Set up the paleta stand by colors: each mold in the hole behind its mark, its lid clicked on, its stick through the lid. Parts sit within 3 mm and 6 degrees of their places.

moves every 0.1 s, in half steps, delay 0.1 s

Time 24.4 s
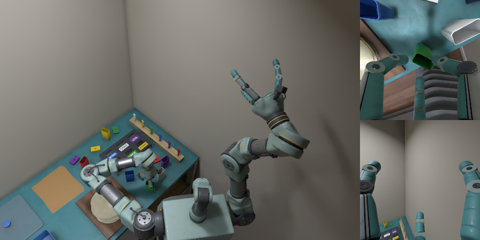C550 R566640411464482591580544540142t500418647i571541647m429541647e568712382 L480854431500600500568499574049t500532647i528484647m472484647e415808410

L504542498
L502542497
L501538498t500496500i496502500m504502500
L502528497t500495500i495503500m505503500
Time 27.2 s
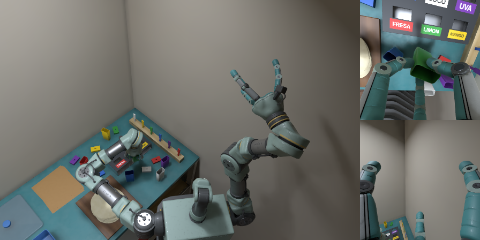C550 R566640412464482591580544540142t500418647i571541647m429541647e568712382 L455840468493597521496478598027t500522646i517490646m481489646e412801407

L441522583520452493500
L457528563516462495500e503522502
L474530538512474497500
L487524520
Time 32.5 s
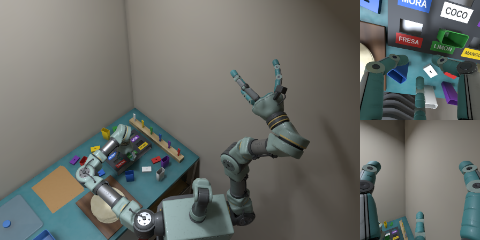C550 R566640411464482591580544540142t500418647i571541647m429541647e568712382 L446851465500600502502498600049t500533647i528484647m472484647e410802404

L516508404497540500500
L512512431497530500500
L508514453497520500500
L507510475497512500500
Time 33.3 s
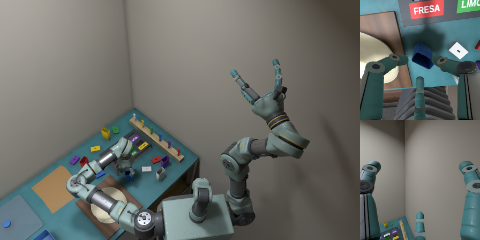C550 R566640412464482591580544540142t500418647i571541647m429541647e568712383 L449854446500600500531500595049t500533647i528484647m472484647e404803394

hold
L501504498
L501514498
L501528498500502500500
L501540498
L501544498
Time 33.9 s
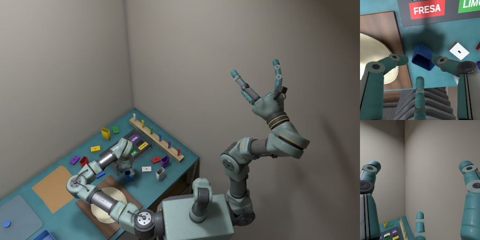C550 R566640411464482591580544540142t500418647i571541647m429541647e568712382 L449856446500600500531500595049t500533647i528484647m472484647e404804393

L501542498
L501534498t500494500i496503500m505503500
L503524500
L504514498t500494500i496503500
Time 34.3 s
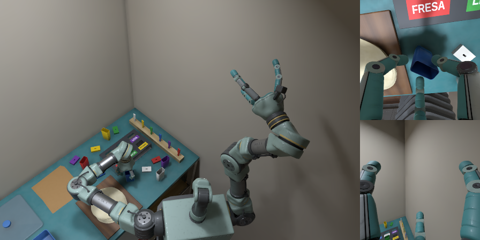C550 R566640412464482591580544540142t500418647i571541647m429541647e568712382 L449863446500600499532501595044t500530647i526485647m474485647e404809393

Lt500494500i495503500m505503500
Lt500495500m505503500
Lt500494500i495502500m505503500
Lt500499500i495503500m501500500
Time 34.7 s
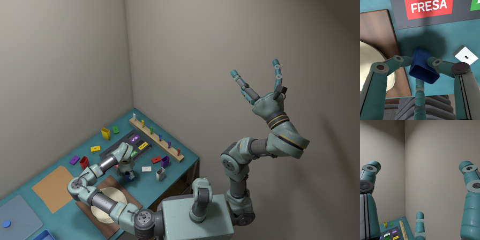C550 R566640412464482591580544540142t500418647i571541647m429541647e568712382 L449865446500600500532500595031t500523647i521488647m480488647e404809393

Lt500498499i499501499m502501499
L501498498t500494497i494504497m508505496
Lt500490496i490506495m513508494
L501494498t500490496
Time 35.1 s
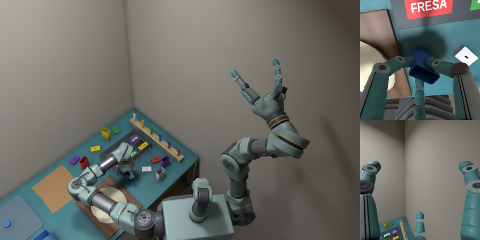C550 R566640411464482591580544540142t500418647i571541647m429541647e568712382 L449865446500600500532500595029t500522647i519489646m480488647e404809393

L501484498m511508495
L501468498503500500500
L499448502504494501500
L494428505506488502500
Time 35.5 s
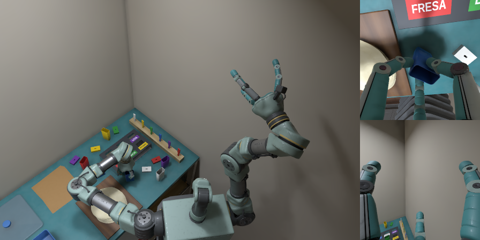C550 R566640412464482591580544540142t500418647i571541647m429541647e568712383 L449861446500600501532500595028t500522647i519489646m481488647e404808393

L481414518510480503500
L466408532513472503500
L443418552518464503500
L425434568520456503500
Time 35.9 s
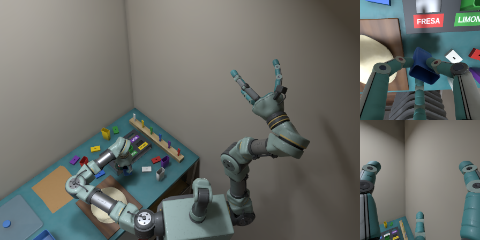C550 R566640411464482591580544540142t500418647i571541647m429541647e568712382 L445850450498600505522495598028t500522647i519489646m481488647e403803392

L409456582525452504500i490504496m510509495
L403474590526450502500
L405488588527450501500t500490496i490505495m511510494
L409496582526454500500t500489496i489506495m513510494
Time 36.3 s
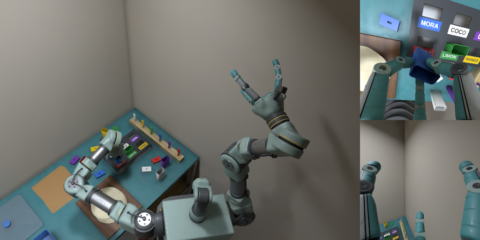C550 R566640412464482591580544540142t500418647i571541647m429541647e568712383 L431843463494598517496483598028t500522647i518489646m480489647e403800392

L422502571524460498500t500488495i488507494m515511493
L435508558521466499500t500487495i487507494m516511492
L456512541516476499500
L472514526511484499500i488507494
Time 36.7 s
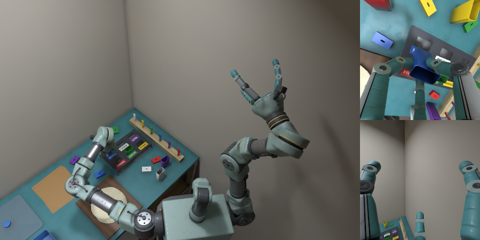C550 R566640412464482591580544540142t500418647i571541647m429541647e568712382 L417845475490596528474471592027t500521647i518489646m481489647e403803393

L487510513
hold
L500500500502498501500
hold
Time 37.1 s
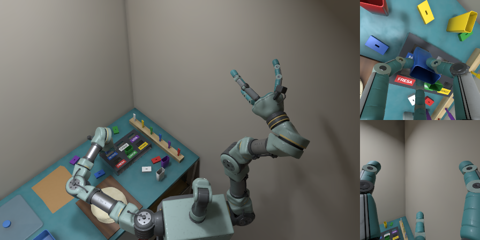C550 R566640412464482591580544540142t500418647i571541647m429541647e568712382 L415846477490595530470469590027t500521647i518489646m481489647e403804393

hold
hold
L502504497502502497500
L500512497505504496500
L500520497
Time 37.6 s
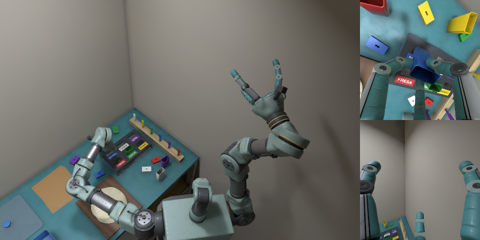C550 R566640412464482591580544540142t500418647i571541647m429541647e568712382 L415847477490595530470468590027t500521647i518489646m481489647e403805392

L500520497504502498500
L501516498
L502510497
L503504492
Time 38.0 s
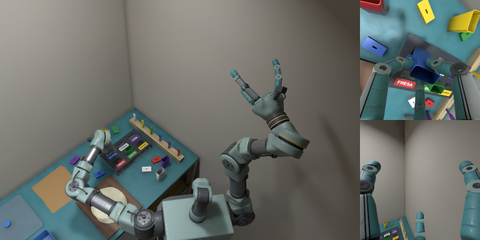C550 R566640411464482591580544540142t500418647i571541647m429541647e568712382 L415850477492594532471467590027t500521647i518489646m481489647e403807391

L503500490500500500500
L502498491498500499500
L500498497494500498500
L498502509484500495500
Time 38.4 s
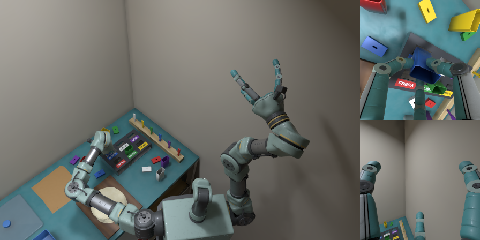C550 R566640412464482591580544540142t500418647i571541647m429541647e568712382 L415851476492594532471467590027t500521647i518489646m481489647e402807390

L495506519473500492500
L494514528466500489500
L493520532464500488500
L494528528466500489500
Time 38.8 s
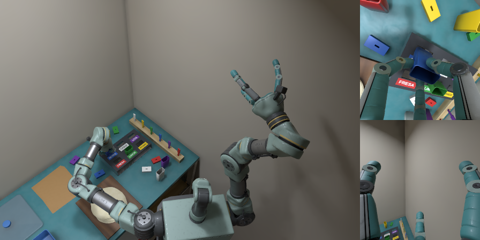C550 R566640412464482591580544540142t500418647i571541647m429541647e568712383 L414853479497598519469481593027t500521647i518489646m481489647e408805400

L496534522472500491500t499487494i489508494m515512491
L497538513479500494500
L500538507
L502532501
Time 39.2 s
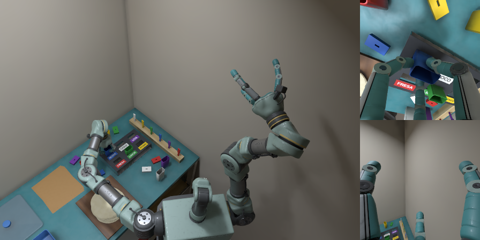C550 R566640412464482591580544540142t500418647i571541647m429541647e568712382 L413858482502600505469496595027t500521647i518490646m481489646e414804409

L503524500
Lt499487494i489506495
L501504498
hold
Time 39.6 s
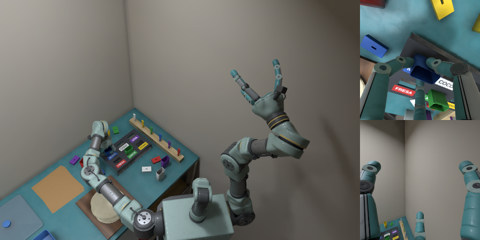C550 R566640411464482591580544540142t500418647i571541647m429541647e568712382 L413863482502600502469499595027t500522647i518490646m481489646e416806410

hold
hold
Lt500493498i495504498m508506497
Lt500501500i500501500m501500500
Lt500502500i501499500m499499500
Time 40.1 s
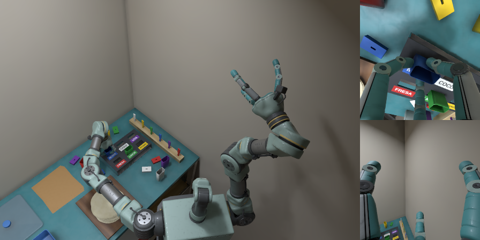C550 R566640411464482591580544540142t500418647i571541647m429541647e568712382 L413863482502600502469498595027t500522647i518490646m481489647e416806410

Lt500502500i502499500m498499500
Lt500503500i503498500m497499500
Lt500503500i503498500m497499500
hold
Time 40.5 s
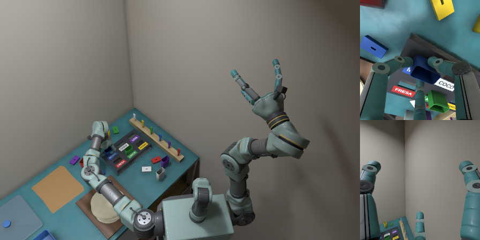C550 R566640412464482591580544540142t500418647i571541647m429541647e568712382 L413863482502600503469498595034t500525647i521488646m478487647e416806410

Li502499500
hold
Lt500501500
L504490498i501499501
L504478498
L501460496500498500500
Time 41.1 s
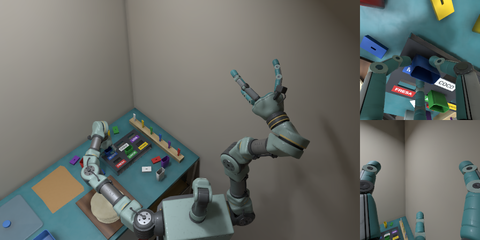C550 R566640412464482591580544540142t500418647i571541647m429541647e568712382 L413862483502600502469498595039t500528647i524486647m476487647e416806410

L495442494500496500500
L476434482500490500500t500505500i504498500m496497500
L448440465499482502500
L419456448497474500500
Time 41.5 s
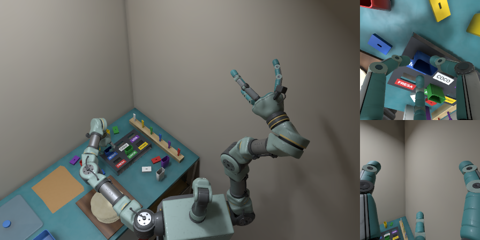C550 R566640412464482591580544540142t500418647i571541647m429541647e568712382 L410854481502600503465498594046t500531647i526485647m474485647e414801409

L399474435497468500500
L391484432497464500500
L393492433498464503500
L404498438498468503500
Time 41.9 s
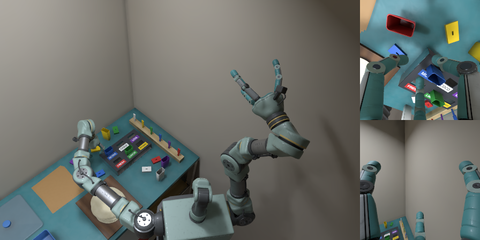C550 R566640411464482591580544540142t500418647i571541647m429541647e568712382 L393851471501600501449500586049t500533647i528484647m472484647e408799401

L417504447498472503500
L437508457499478502500
L456512469499484502500
L475512481
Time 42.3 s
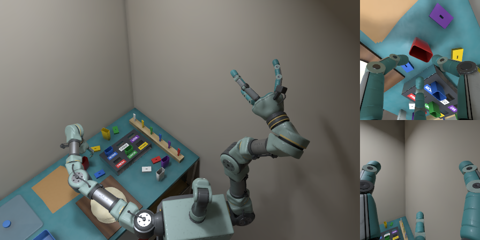C550 R566640411464482591580544540142t500418647i571541647m429541647e568712382 L382852464500600500438500578049t500533647i528484647m472484647e406799397

hold
hold
hold
hold
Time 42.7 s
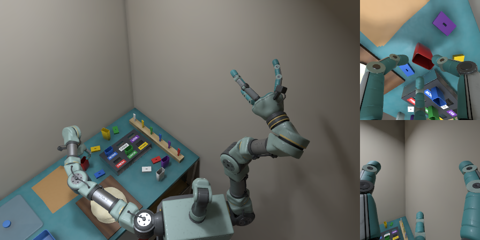C550 R566640412464482591580544540142t500418647i571541647m429541647e568712382 L380854463500600500436500577049t500533647i528484647m472484647e405800397

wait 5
L504508498
L504520498
L504534498
L502542497
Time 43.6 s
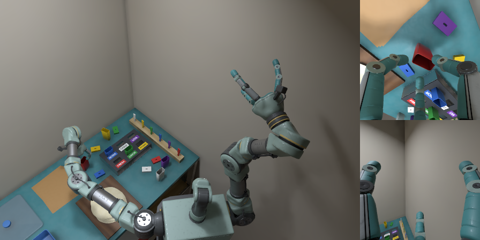C550 R566640411464482591580544540142t500418647i571541647m429541647e568712382 L380856462500600500436500577049t500533647i528484647m472484647e405801396

L502542497
L502538497t500495500i495503500m505503500
L504528498t500494500
L504518498t500494500i495503500m505503500
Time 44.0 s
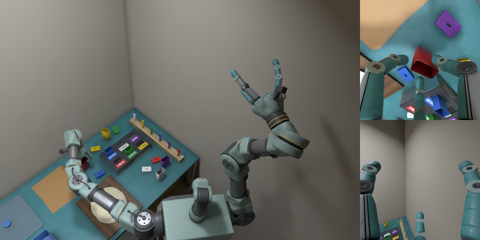C550 R566640412464482591580544540142t500418647i571541647m429541647e568712382 L380863462500600500436500577044t500530647i526485647m474485647e405805396

Lt500494500i495503500m506503500
Lt500494500i495503500m505503500
Lt500494500i495503500m505503500
Lt500499499i495503499m501501499
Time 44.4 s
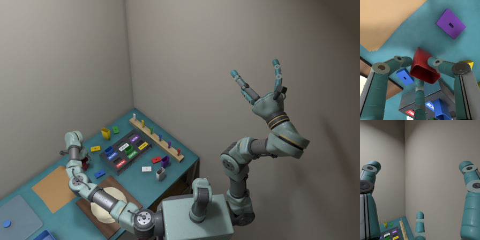C550 R566640412464482591580544540142t500418647i571541647m429541647e568712382 L380865463500600500436500577031t500523647i520488647m480488648e405805396

Lt500497498m504503498
Lt500492497i491505496m510507495
Lt500487495i487507493m515509492
Lm515509493
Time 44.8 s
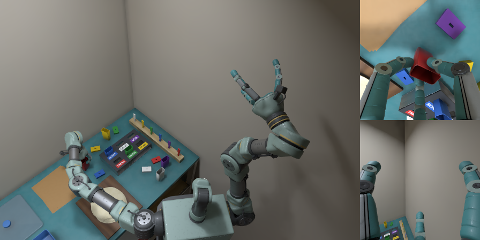C550 R566640412464482591580544540142t500418647i571541647m429541647e568712382 L380865462500600500436500577028t500522647i518490647m481488647e405805396

L502490497i488507494
L502478497
L504458498t500491497i491505496m511508495
L506438499500502497500
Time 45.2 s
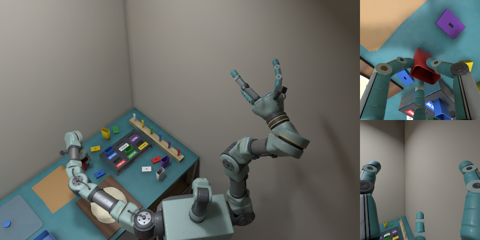C550 R566640412464482591580544540142t500418647i571541647m429541647e568712382 L380863462500600500436500577027t500522647i517490646m481488647e405804396

L513420500499506494500
L523402503497510490500
L541396506497514488500
L562394508497518485500
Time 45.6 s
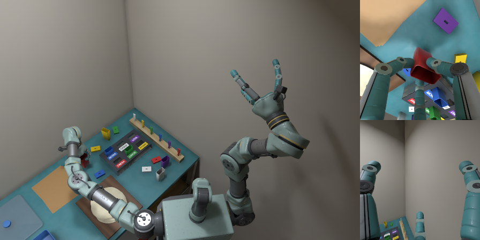C550 R566640411464482591580544540142t500418647i571541647m429541647e568712382 L381854463502600500438502579027t500522647i517490646m481488647e406799397

L586408513498522483500e517460523
L606426516499524479500
L619452519500526477500
L628472520498526476500
